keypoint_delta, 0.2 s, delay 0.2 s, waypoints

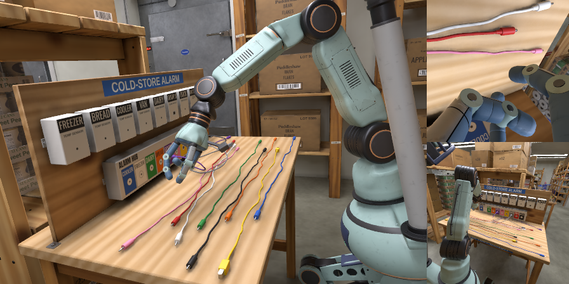R -116 275 697, -40 82 -41, -57 -57 -59, 34, tips 0 29 102, 20 11 147, -20 11 147. Base. Camera 371, -2 26 97, 100 8 0

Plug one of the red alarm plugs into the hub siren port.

R485518465521498478545503471t500500500i500500500m500500500 B500500500
